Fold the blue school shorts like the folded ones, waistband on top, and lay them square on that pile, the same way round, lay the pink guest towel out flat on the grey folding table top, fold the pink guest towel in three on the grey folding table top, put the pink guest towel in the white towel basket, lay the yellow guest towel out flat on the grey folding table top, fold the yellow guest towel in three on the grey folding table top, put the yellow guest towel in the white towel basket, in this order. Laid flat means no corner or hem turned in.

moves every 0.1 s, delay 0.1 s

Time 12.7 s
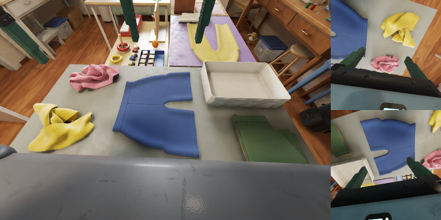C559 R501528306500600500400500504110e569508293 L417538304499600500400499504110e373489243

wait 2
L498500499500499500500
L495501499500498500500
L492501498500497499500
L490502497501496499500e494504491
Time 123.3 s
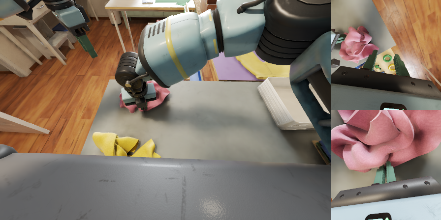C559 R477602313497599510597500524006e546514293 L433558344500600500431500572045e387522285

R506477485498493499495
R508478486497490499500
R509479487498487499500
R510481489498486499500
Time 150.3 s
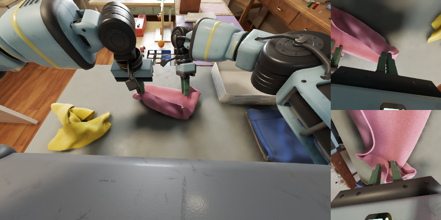C559 R523598328511582444484557581026e563537298 L477581319500600509400500502004e402530295

R500500500
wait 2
R500503499
R501505497
R501506496
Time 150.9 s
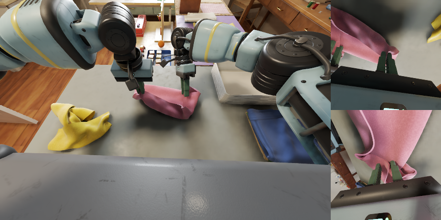C559 R523599327511582444484557581026e563537298 L477581319500600509400500502004e402530295

R501506497
R500504498
hold
hold
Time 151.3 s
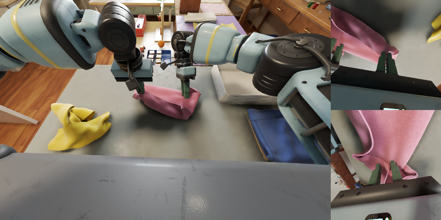C559 R523600326511582444484557581026e564538298 L477581319500600509400500502004e402530295

R500501499499500500490
R500501500499500500490
R500501500500500500490
R500500500500500500492
R500499500500500500495
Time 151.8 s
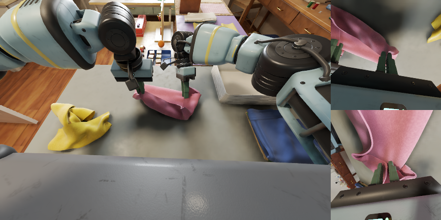C559 R523601326511582444484557580011e564538298 L477581319500600509400500502004e402530295

hold
R500500500
hold
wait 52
R502491501502500503500 L499494499
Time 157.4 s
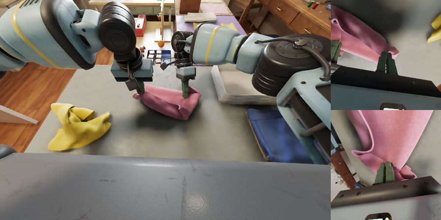C559 R523601326511582444484557580003e564538298 L477581319500600509400500502004e402530295

R505481502504501506500 L498488499
R508474502506502508500 L498483498
R508472501506502508500e530479496 L497482497
R507469501506502509500e529477494 L496480497
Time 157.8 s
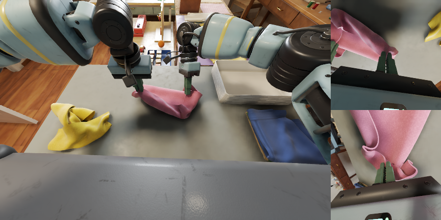C559 R525594327504585448481552584003e573533298 L476577318500600509400500502004e401529294

R507468501506503510500 L495480496
R508466501507503511500 L494477496
R508466501507503512500 L494477495
R507464500507503512500 L493476495e494485494
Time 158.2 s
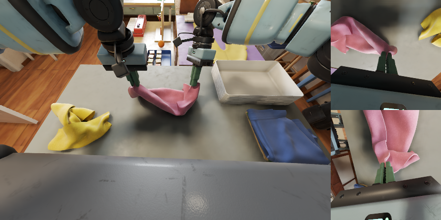C559 R528580327489590457478540589003e586524294 L474568316501600509400500502004e400524293

R506464499507503511500 L492476495500499499500
R506464498507504511500 L491474494500497497500
R505465496507505512500 L491474493500496496500
R505465493507505512500e529490481 L491475493500496495500
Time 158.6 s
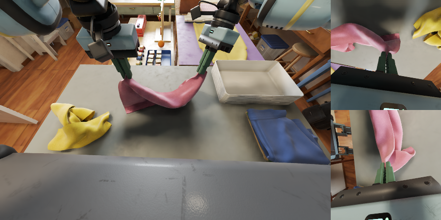C559 R531564327472590468477526594003e599519288 L471557314502600509400502500004e396519290

R505466490506505511500e527489480 L490475493500496495500
R504467488506505511500 L489475492500496495500
R503469487506505510500 L488477492500496496500
R503471486505505510500 L489478492500497496500
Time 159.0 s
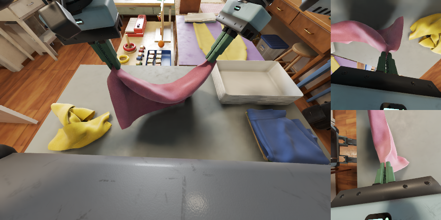C559 R533550323455587480481512597003e611515279 L466546311509599510401510495004e391516286

R502473486505504509500 L490479492500497496500
R502476487505503508500 L490481493500497496500
R501480489504503507500 L491484494500498497500
R501488494 L495491496500498498500
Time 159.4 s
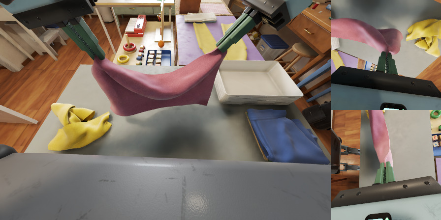C559 R534538317442581490486502599003e620514272 L462537307514598511402515491004e386514281

R501496498
hold
hold
hold
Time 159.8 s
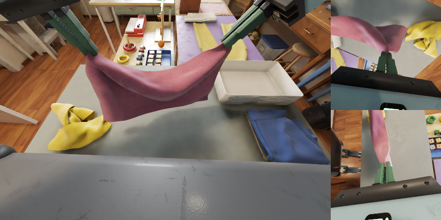C559 R535535315439579492487500599003e622514269 L460535306516598511402517489004e385513280

L500500500500500499500
hold
hold
hold
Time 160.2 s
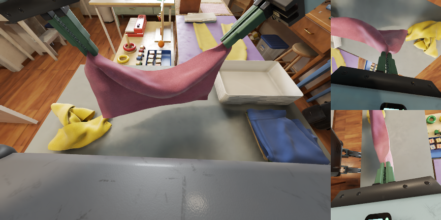C559 R535535315439579492487500599003e622514270 L460535306516598511402517489004e384513280

hold
hold
hold
hold
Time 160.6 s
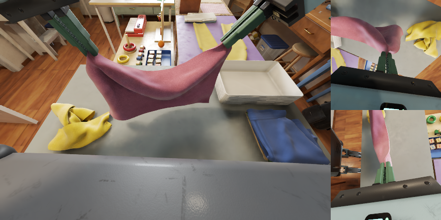C559 R535535315439579492487500599003e622514270 L460535306516598511402517489004e384513280

hold
hold
hold
hold
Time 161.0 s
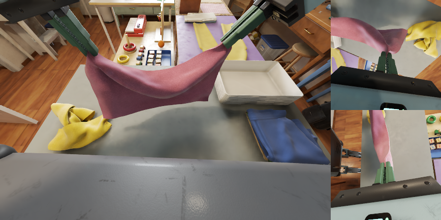C559 R535535315439579492487500599003e622514270 L460535306516598511402517489004e384513280

hold
hold
hold
hold
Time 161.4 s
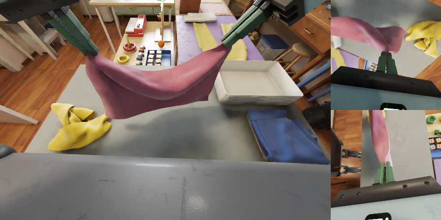C559 R535535315439579492487500599003e622514270 L460535306516598511402517489004e384513280

hold
hold
hold
hold
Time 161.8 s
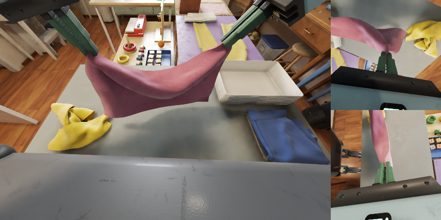C559 R535535315439579492487500599003e622514270 L460535306516598511402517489004e384513280

hold
hold
hold
hold
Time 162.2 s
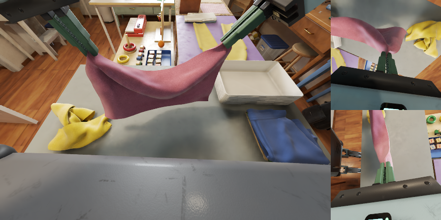C559 R535535315439579492487500599003e622514270 L460535306516598511402517489004e384513280

hold
hold
hold
hold
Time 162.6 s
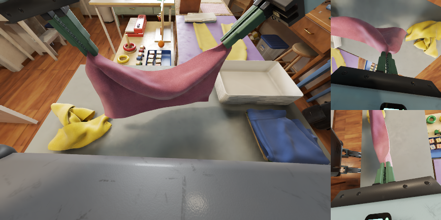C559 R535535315439579492487500599003e622514270 L460535306516598511402517489004e384513280

hold
hold
hold
hold
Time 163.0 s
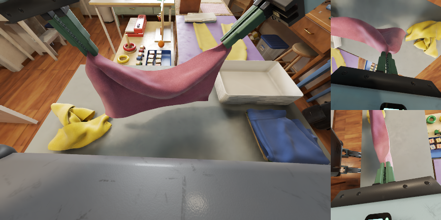C559 R535535315439579492487500599003e622514270 L460535306516598511402517489004e384513280

hold
hold
hold
hold
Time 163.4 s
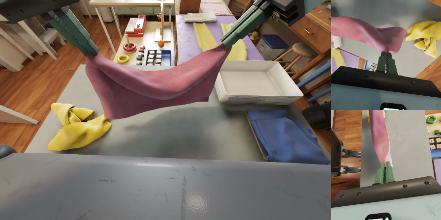C559 R535535315439579492487500599003e622514270 L460535306516598511402517489004e384513280

hold
hold
hold
hold
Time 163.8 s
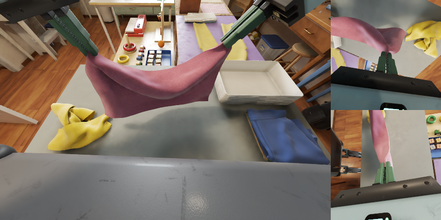C559 R535535315439579492487500599003e622514270 L460535306516598511402517489004e384513280

R503501495500501501500 L502501494498500498500
R507501489 L504502487497499496500
R510501485500501501500 L505502482496499495500
R511502484e513503485 L505503480495499494500
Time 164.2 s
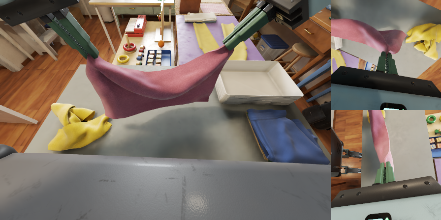C559 R536535313439579493488500599003e624515267 L461535304519598509403520489004e384514279

R511503483500501501500e514502482 L506503479494499493500e492503493
R512502482500501502500 L506503478494499493500
R513502480 L507503476494499493500
R513503480500501501500 L507504476493498493500
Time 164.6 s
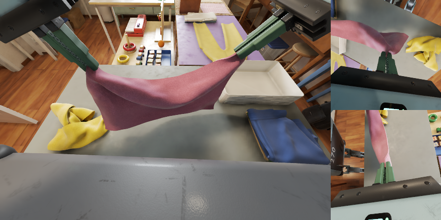C559 R541536306437577494490500599003e631516260 L464536294527596502405527486004e380515276

R513503480500501502500 L507504476493498492500
R513502480 L507504476494499492500
R513502480499501501500 L506503476494499492500
R513502481499501501500 L506503477494499493500
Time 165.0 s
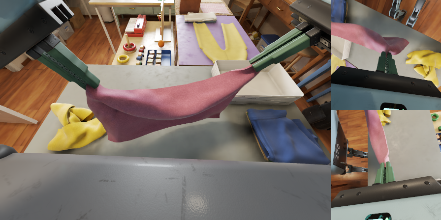C559 R547537297435576495491499600003e637520251 L467538284538592494409536481004e377519274

R512502482500501501500 L506503479494499493500
R511502484500501501500 L506503480495499494500
R510502486 L505503482495499494500
R508502488499500501500 L504502485496499495500e495502493
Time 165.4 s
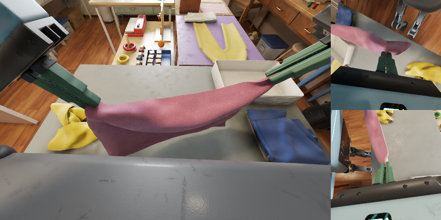C559 R552538289434575496493499600003e641524242 L469540275546588487413543476004e373521271

R504501493 L502501492e496500495
L501500498499500499500e499499498
R501501500500500500500 L500500500
R500500500
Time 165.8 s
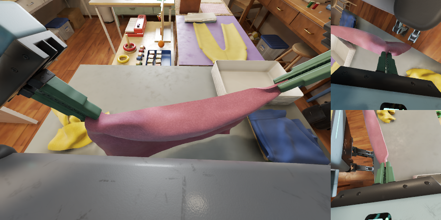C559 R554538286433574495493500600003e643525238 L471541271550585484415545474004e372522269

L500500500
hold
hold
hold
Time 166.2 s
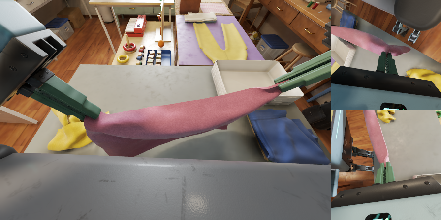C559 R554538286433574495493500600003e643525238 L471540271550585484415545474004e372522269

hold
hold
hold
hold
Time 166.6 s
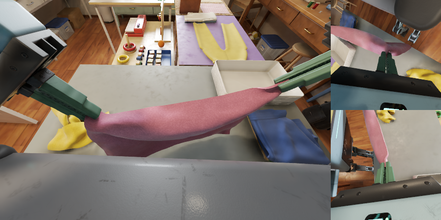C559 R554538286433574495493500600003e643525238 L471540271550585484415545474004e372522269

hold
hold
hold
hold
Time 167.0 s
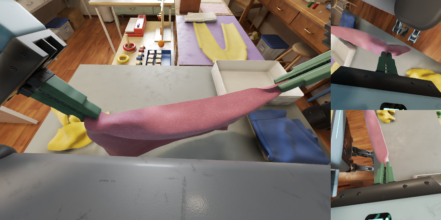C559 R554538286433574495493500600003e643525238 L471540271550585484415545474004e372522269

hold
hold
hold
hold
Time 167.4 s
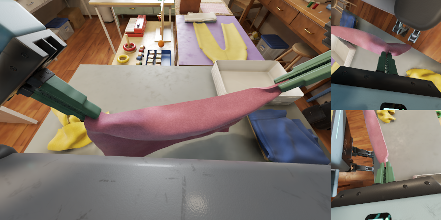C559 R554538286433574495493500600003e643525238 L471540271550585484415545474004e372522269

hold
hold
hold
hold
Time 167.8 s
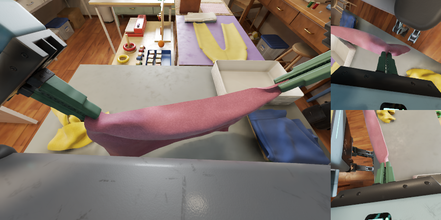C559 R554538286433574495493500600003e643525238 L471540271550585484415545474004e372522269

hold
hold
hold
hold
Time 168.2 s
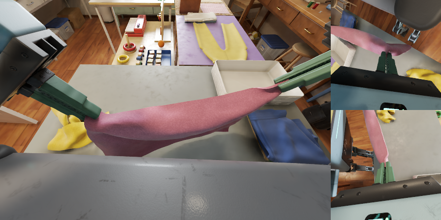C559 R554538286433574495493500600003e643525238 L471540271550585484415545474004e372522269

hold
hold
hold
hold
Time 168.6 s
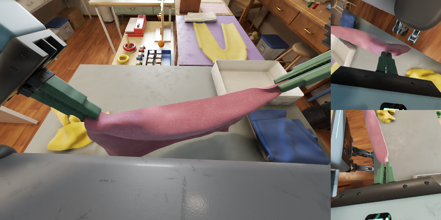C559 R554538286433574495493500600003e643525238 L471540271550585484415545474004e372522269

hold
hold
hold
hold
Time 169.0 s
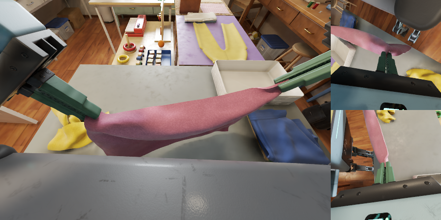C559 R554538286433574495493500600003e643525238 L471540271550585484415545474004e372522269

hold
hold
hold
hold
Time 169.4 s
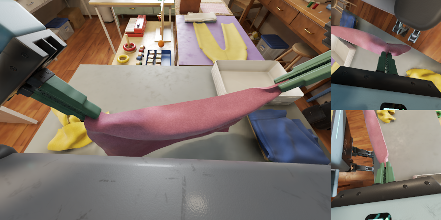C559 R554538286433574495493500600003e643525238 L471540271550585484415545474004e372522269

hold
R499506507498503499500 L499506508501500500500
R498512515496506497500 L497512515501500501500
R498515520495508496500e496495511 L496516520501500502500
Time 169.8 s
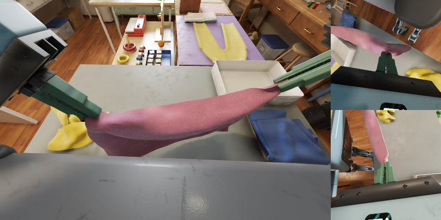C559 R554539287433574496495501600003e642525239 L470541272550585485415545475004e372523269

R497515521495508496500 L497516521501500503500
R497516522495509496500 L497517522502500503500
R497519523494509496500 L496518522502500503500
R497519524493510496500 L496519524502500503500
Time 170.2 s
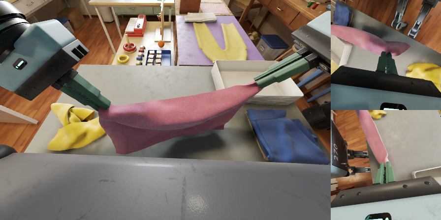C559 R553546296437578497507509599003e640524245 L469549281546587486413542476004e373526271

R497519524493511496500 L496520525502500503500
R497520525493511495500 L496521526502500503500
R496521525493511495500 L496521525502500504500
R496521526493511495500e486495522 L496521526503500504500
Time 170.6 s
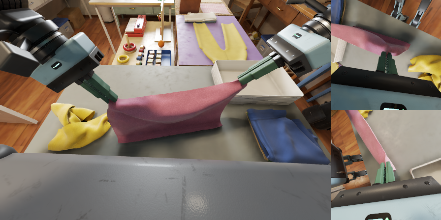C559 R551555306442582498523519596003e636524253 L467557291542590487411539477004e374530274

R496521527492511495500 L496521526503501504500
R496520527492512494500 L495521526502501504500
R497522526492512494500 L495522526502500504500e507502507
R497521526493512494500 L496520526503500504500e507501507
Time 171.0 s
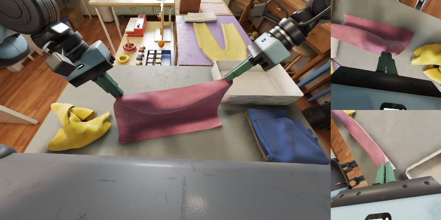C559 R549564318448586497540528587003e630522263 L465566303537592490408534480004e377533277

R497521526493513494500 L496520526503500504500
R496520526494513494500 L496521525502500505500
R496521525496514494500 L496521525502500505500
R496520524497514494500 L496519524502501505500
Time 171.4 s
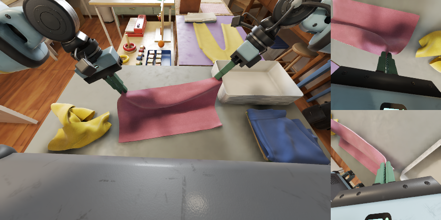C559 R548573329455589496558532575003e622522272 L464575314532595492406530481004e380535280

R496519524496514494500 L496518523503501505500
R496518524496513494500e478498518 L497519522503500505500
R496519523496513494500 L497519522502500505500
R497518522497513494500 L497517522502500505500
